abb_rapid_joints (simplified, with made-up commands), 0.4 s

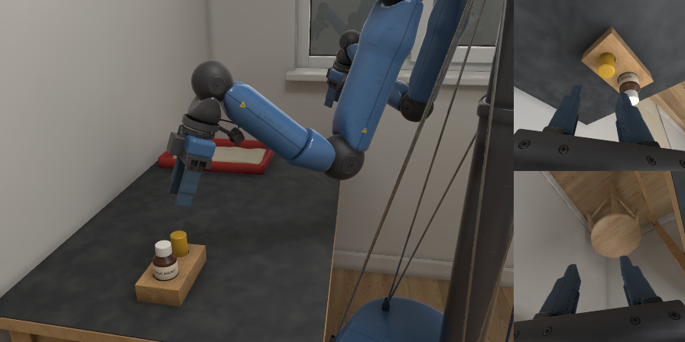R joints 17 6 122 0 -111 -17, 477 -335 137, 29 -8 -95, 1 100 -8, 54. L joints 52 11 119 -2 -111 6, 352 571 160, 19 29 -94, -85 52 -1, 46. Torso joints 677. Base. Camera -223 1117 531, 54 -75 -39, -82 -58 -2
T_ROB_R: MoveAbsJ [17.0,6.1,121.9,0.3,-110.7,-16.9], v10, fine, tool0;
T_ROB_R: g_MoveTo 54.0;
T_ROB_L: MoveAbsJ [51.7,11.2,119.3,-1.9,-110.7,6.1], v10, fine, tool0;
T_ROB_L: g_MoveTo 46.2;
Set_torso [676.6];
Set_base [0.0,0.0,0.0];

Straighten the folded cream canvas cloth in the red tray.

T_ROB_L: MoveAbsJ [40.0,8.7,121.1,-4.7,-111.0,11.3], v300, fine, tool0;
